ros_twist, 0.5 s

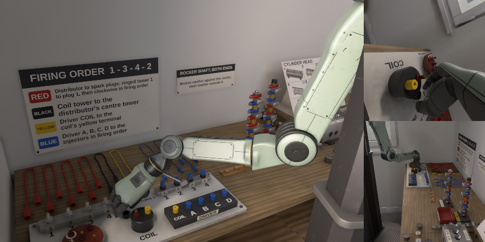R 205 559 848, 34 34 -88, -71 71 0, 21, tips 19 28 149, 20 84 150, 8 52 90, -13 48 79. Base. Camera -559 438 1501, 91 -6 -41, -6 -100 2

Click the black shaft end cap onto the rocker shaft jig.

twist: {linear: {x: -0.003, y: -0.003, z: -0.031}, angular: {x: 0.00, y: 0.00, z: 0.00}}
gripper: {position: 0.009}
thumb: {thumb_x: -0.002, thumb_y: 0.017, thumb_z: 0.000}
index: {index_x: 0.000, index_y: -0.013, index_z: 0.000}
middle: {middle_x: 0.000, middle_y: 0.000, middle_z: 0.000}
ring: {ring_x: 0.000, ring_y: 0.000, ring_z: 0.000}
cmd_vel: {linear: {x: 0.000, y: 0.000}, angular: {z: 0.000}}
